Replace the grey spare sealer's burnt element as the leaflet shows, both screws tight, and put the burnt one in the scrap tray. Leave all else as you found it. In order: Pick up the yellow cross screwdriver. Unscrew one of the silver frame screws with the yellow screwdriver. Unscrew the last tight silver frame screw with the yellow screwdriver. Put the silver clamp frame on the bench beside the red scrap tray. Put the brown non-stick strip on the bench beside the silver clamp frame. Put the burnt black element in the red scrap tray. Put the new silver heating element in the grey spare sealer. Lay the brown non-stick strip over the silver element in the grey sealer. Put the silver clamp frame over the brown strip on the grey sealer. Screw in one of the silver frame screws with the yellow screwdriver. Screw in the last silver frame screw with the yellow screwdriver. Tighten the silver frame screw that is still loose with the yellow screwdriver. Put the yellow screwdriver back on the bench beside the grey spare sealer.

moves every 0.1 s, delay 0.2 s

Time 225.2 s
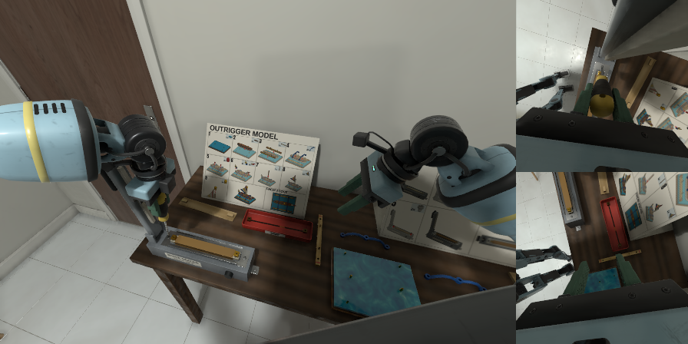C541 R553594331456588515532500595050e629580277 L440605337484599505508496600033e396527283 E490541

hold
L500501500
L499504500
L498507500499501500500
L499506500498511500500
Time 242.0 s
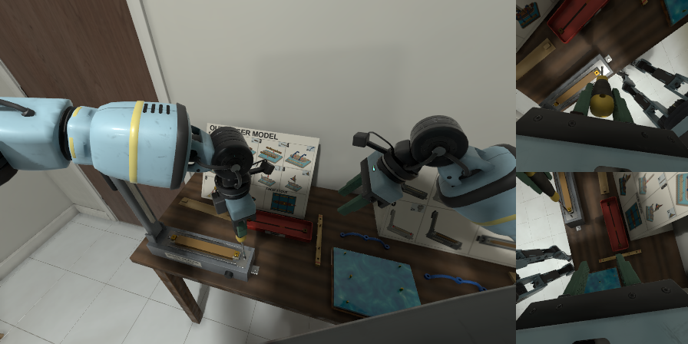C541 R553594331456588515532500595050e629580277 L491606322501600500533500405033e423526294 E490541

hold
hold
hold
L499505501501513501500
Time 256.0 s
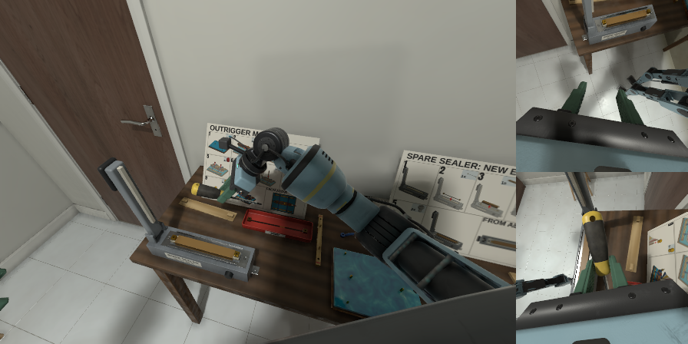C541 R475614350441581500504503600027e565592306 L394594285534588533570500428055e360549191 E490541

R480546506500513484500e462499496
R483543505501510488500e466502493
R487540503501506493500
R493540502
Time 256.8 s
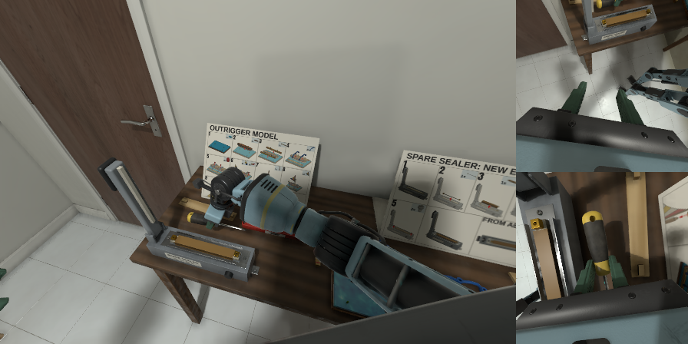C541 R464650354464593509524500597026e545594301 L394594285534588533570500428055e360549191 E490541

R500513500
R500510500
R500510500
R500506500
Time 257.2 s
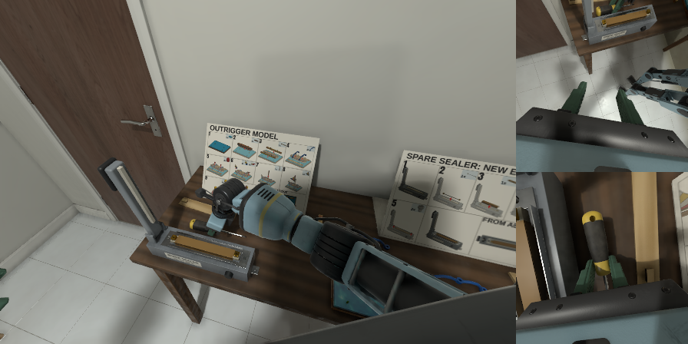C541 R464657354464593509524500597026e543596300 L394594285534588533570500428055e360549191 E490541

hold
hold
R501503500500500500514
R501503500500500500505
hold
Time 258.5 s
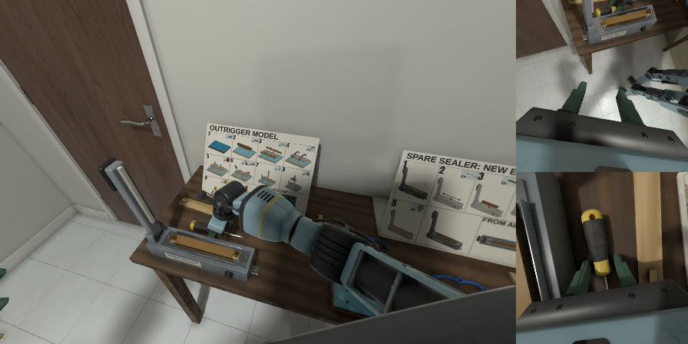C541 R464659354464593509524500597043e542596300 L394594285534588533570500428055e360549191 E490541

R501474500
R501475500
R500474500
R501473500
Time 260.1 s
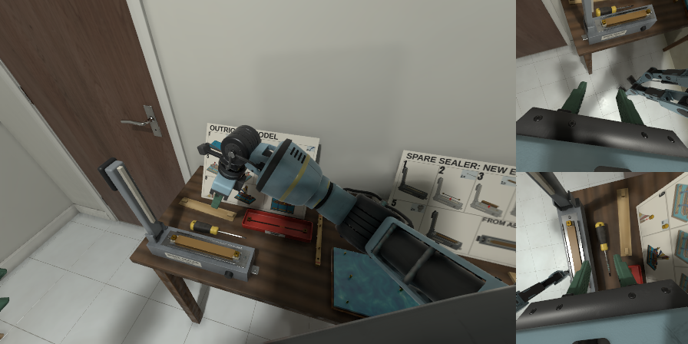C541 R474614351463593509524500597043e558586309 L394594285534588533570500428055e360549191 E490541

hold
hold
hold
hold
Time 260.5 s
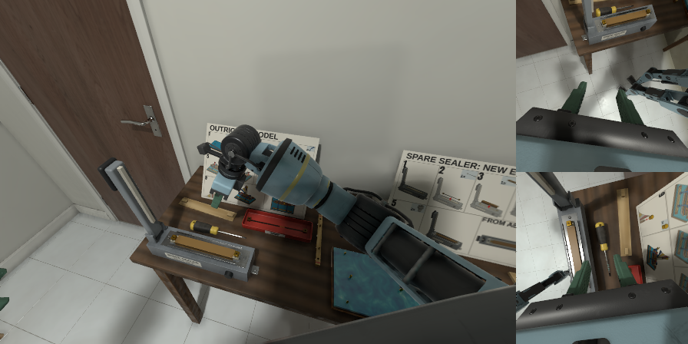C541 R474614351463593509524500597043e558586309 L394594285534588533570500428055e360549191 E490541

hold
hold
hold
hold
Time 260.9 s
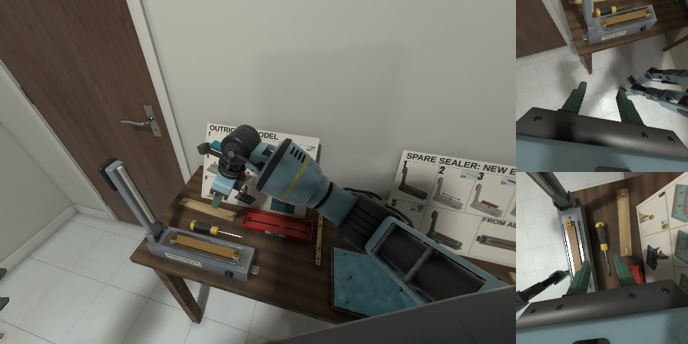C541 R474614351463593509524500597043e558586309 L394594285534588533570500428055e360549191 E490541

done
